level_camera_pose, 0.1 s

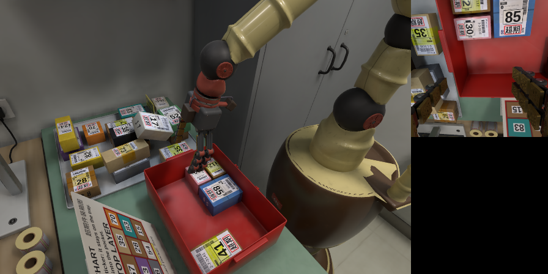R -29 471 484, -24 97 -1, 48 12 -87, 104. Base. Camera 672, 3 65 76, 100 -5 0
R493618371476597499548512413104 B500500500

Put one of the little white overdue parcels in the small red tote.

R489618385466594501546518413104
